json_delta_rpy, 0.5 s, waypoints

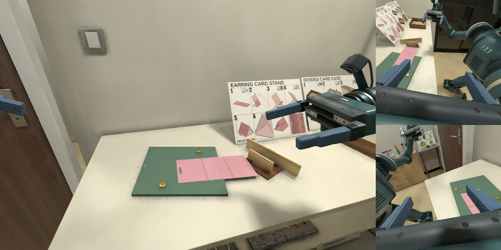R 403 -207 277, 4 95 -30, 100 -4 0, 110. L 313 266 326, 6 -94 -33, -99 -3 -10, 110. Base. Camera 123 -2 420, 90 -3 -44, -3 -100 0

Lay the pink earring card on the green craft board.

{"right": {"position": {"x": -1.2, "y": -0.5, "z": 0.5}, "rotation": {"roll": 0.0, "pitch": -0.1, "yaw": 0.0}}, "left": {"position": {"x": -1.3, "y": -0.6, "z": 0.6}, "rotation": {"roll": 0.0, "pitch": -0.1, "yaw": 0.0}}, "base": {"forward": 10.4, "left": 5.7, "turn_left": -0.1}}
